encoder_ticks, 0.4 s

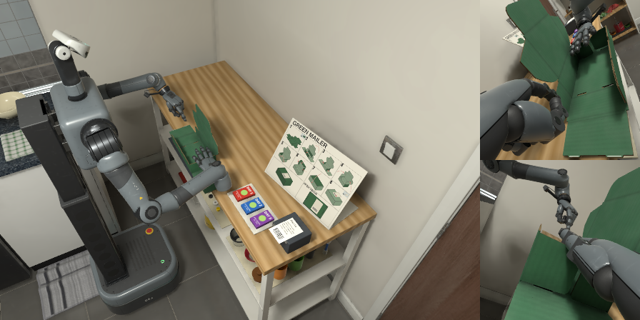R joints 6 28 -12 92 99 -76 -70, 455 -108 864, -11 57 -81, 21 81 54, 27, tips 59 103 74, 33 141 99, 6 153 102, -22 144 97. L joints -3 48 -4 117 82 -65 -45, 479 242 943, 10 -19 -98, -44 87 -21, 0, tips 35 -77 95, 30 -110 121, 6 -40 65, -13 -37 59. Torso joints 745. Base. Camera 47 -1223 2113, 34 62 -71, 87 -49 0
2117,2365,1910,3094,3169,1187,1247,27,59,103,74,33,141,99,6,153,102,-22,144,97,2015,2592,2000,3374,2984,1305,1531,0,35,-77,95,30,-110,121,6,-40,65,-13,-37,59,745,0,0,2048

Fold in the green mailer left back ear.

2113,2358,1902,3074,3161,1189,1229,31,66,99,75,33,143,96,6,152,102,-22,141,99,2164,2543,1878,3208,2910,1321,1537,0,36,-78,95,29,-110,121,6,-40,65,-13,-38,60,744,0,0,2048
